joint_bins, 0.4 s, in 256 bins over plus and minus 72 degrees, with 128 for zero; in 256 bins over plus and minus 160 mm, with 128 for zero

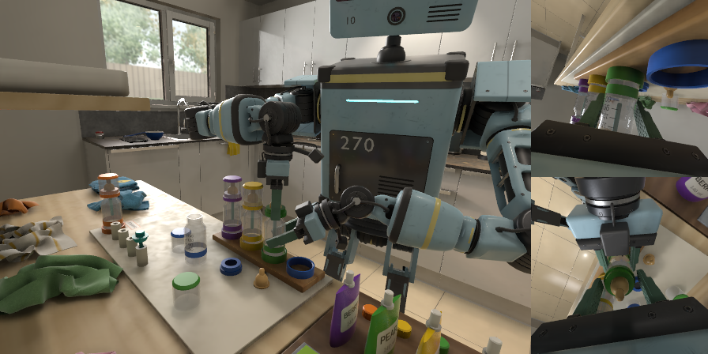R joints 91 42 -80 124 82 -96 142, 369 -158 147, 1 0 -100, 88 47 1, 60. L joints 61 16 -82 109 28 -41 24, 369 -157 77, 28 -81 -51, 95 33 1, 50. Torso joints 491. Base. Camera 907 128 380, -83 -49 -25, -51 86 3

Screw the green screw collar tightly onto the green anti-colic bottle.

131 129 125 128 130 131 45 138 128 128 128 128 128 128 128 93 128 128 128 128
